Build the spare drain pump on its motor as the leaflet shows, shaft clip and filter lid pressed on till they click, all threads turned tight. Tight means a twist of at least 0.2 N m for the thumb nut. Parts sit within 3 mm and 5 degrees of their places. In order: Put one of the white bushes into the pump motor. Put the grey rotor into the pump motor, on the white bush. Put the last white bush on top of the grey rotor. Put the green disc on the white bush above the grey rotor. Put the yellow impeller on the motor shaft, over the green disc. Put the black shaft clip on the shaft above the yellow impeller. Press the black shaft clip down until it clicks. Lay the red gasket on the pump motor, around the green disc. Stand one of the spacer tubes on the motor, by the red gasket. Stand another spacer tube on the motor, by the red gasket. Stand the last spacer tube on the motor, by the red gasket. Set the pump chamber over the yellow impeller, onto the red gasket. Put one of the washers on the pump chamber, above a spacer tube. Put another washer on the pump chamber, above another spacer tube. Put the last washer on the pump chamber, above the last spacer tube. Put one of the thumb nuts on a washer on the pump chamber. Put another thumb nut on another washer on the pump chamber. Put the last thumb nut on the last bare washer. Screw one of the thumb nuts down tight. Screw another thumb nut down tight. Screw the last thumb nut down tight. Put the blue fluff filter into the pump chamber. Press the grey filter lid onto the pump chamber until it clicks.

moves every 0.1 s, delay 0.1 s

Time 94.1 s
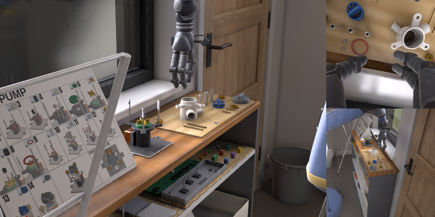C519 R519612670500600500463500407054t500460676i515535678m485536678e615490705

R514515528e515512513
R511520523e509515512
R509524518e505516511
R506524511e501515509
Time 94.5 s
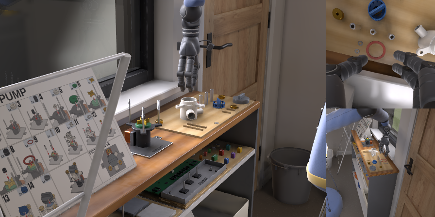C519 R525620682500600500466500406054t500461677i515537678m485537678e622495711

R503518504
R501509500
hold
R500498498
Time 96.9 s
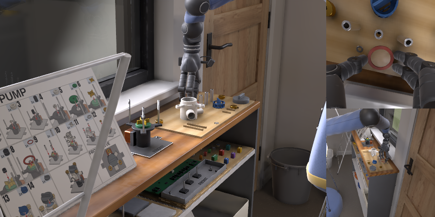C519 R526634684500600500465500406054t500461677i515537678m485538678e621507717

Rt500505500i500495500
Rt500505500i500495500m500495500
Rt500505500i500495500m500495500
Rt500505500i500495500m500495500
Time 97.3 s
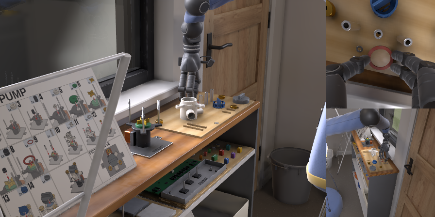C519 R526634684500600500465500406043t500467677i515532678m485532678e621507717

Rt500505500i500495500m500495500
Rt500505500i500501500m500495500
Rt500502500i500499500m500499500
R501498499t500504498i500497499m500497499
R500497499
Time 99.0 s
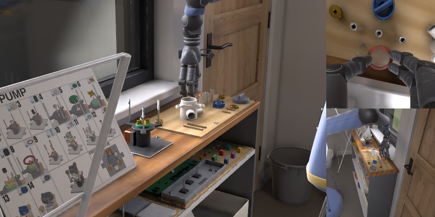C519 R526627684500600500465500406035t500471676i515528678m485529678e623504716

R496468490e500483492
R493463481e495481489
R488468470500503500500e487484487
R484476460500505499500e479489486
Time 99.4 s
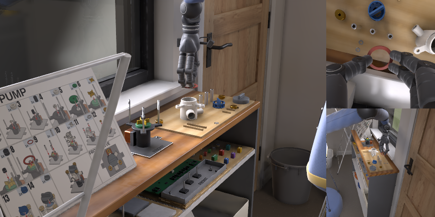C519 R523614679500600500465500406035t500471676i515528678m485529678e623497713

R480483452500506499500e470492483
R478487446500507500500e466493481
R477488442500507500500e464494479
R477488441499506500500e463495476
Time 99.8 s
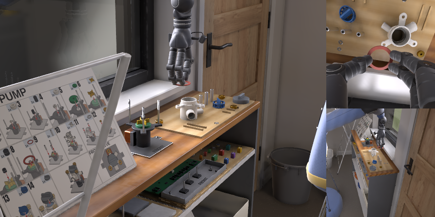C519 R515607658500600501456501410035t500471676i515528678m485529678e611492704

R477489442499506500500e463496475
R477489442500506500500e463496474
R476488441500506500500e463495470
R476488441499507500500e467483461
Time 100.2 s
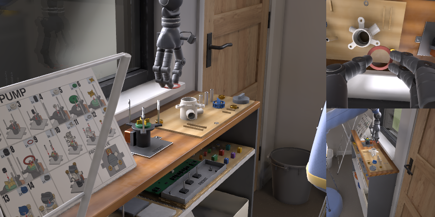C519 R505602633501600501448501415035t500471676i515528678m485529678e595489692

R477488442499507501500e470481458
R477487441500506501500e469490461
R478489445500507501500e469500466
R479491450499507500500e472502470
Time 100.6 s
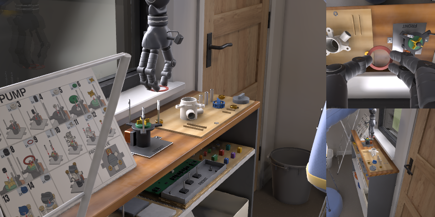C519 R496598608500600501440501420035t500471676i515528678m485529678e580482674

R483495458499506500500e476503475
R487499466500505501500e480505480
R490506472500503501500e482508484
R491512475e482511487
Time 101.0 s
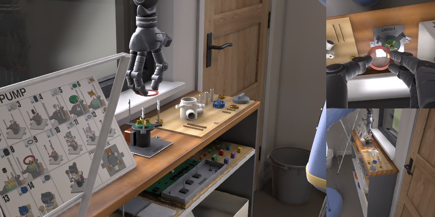C519 R489597591500600501433501426035t500471676i515528678m485529678e570482661

R493519480e483514491
R495524486e485516495
R497523492
R499518496
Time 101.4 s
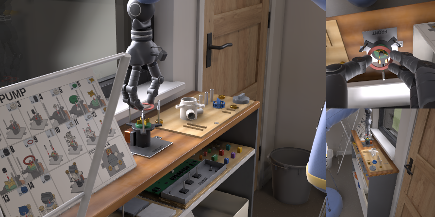C519 R486606584501600501432501426035t500471676i515528678m485529678e563487656

R501510498
hold
hold
R500499499
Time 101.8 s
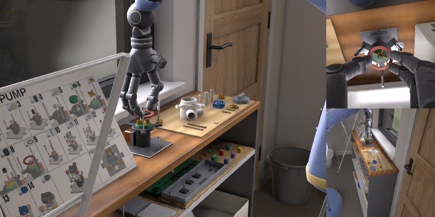C519 R486609584500600500433500426035t500471676i515528678m485529678e561490656

hold
hold
hold
R500500499
hold
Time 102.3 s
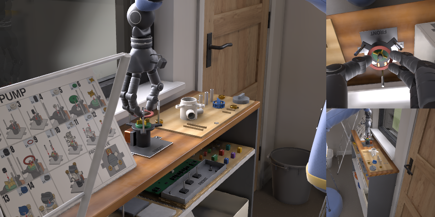C519 R486610584500600500433500426035t500471676i515528678m485529678e561490656

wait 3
R500499498
R500500498
R500501498
R501503499
R501505499
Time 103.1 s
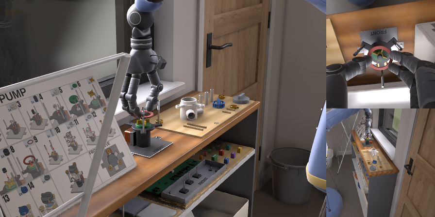C519 R486610584500600500433500426035t500471676i515528678m485529678e560491656

R500507498
R500508498
R501509498
R501508499
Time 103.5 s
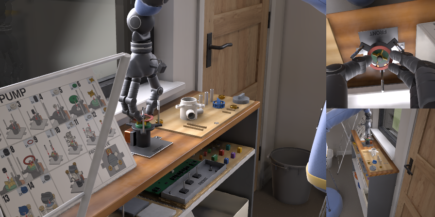C519 R485613584500600500433500426035t500471676i515528678m485529678e559493656

R500506499
R500504499
R500503498
R500502498
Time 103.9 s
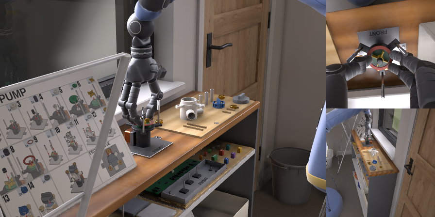C519 R486616584500600500433500426035t500471676i515528678m485529678e558495657

R500501498
R500500498
R501500498
R502500498
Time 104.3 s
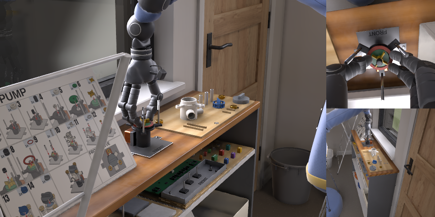C519 R485617584500600500433500426035t500471676i515528678m485529678e558495657

R502501499
R501501500
R500500500
R499500499
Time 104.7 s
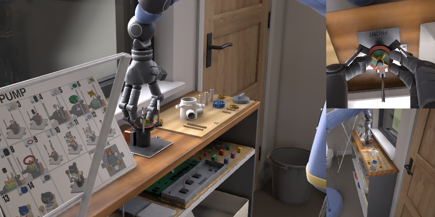C519 R486618584500600500433500426035t500471676i515528678m485529678e558496657

hold
R500500498
hold
hold
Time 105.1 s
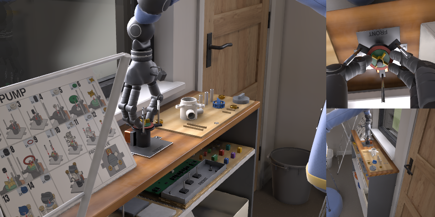C519 R486618584500600500433500426035t500471676i515528678m485529678e558496657

hold
Rt500504499
Rt500502499i500499499m500499499
Rt500498500i500502500m500502500
Rt500495500i500505500m500505500
Rt500494500
hold
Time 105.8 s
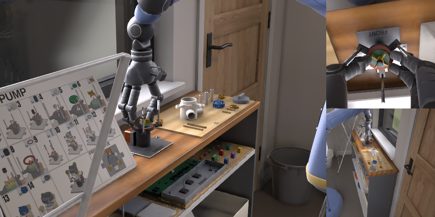C519 R486618584500600500433500426039t500469676i515530678m485530678e558496657

hold
R501496498
R501492498e502495498
R500488499e503493498
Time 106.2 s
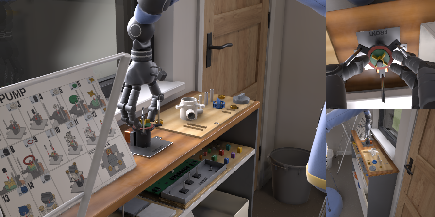C519 R486618584500600500433500426046t500465676i515533678m485533678e558496657

R500485499e504493499
R500479499e505490498
R500474499e507487497
R500472498e507487497
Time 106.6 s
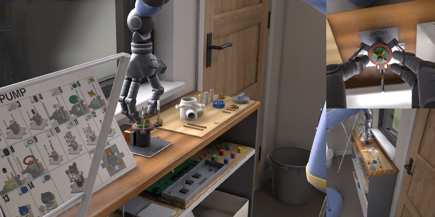C519 R486612584500600500433500426046t500465676i515533678m485533678e560492656

R500472498e507487497
R500476499e506489497
R500483499e504493497
R500491499
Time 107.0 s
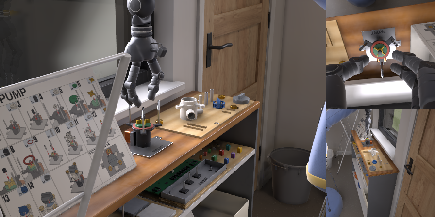C519 R486601584500600500433500426046t500465676i515533678m485533678e564485655

hold
hold
hold
R504493504t500503500i500496500m500495500
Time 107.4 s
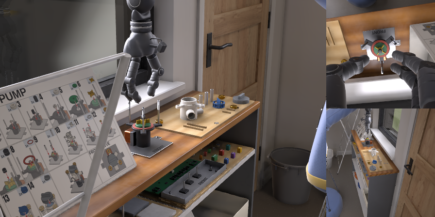C519 R486599584500600500433500426046t500465676i515533678m485533678e564484655

R508489511500499500500t500511500i500488500m500488500
R515491524500496500500t500511500i500488500m500488500
R521498536500492500500t500511500i500495500m500494500e523496529
R526505547500488500500t500504501i500495500m500495500e530497536
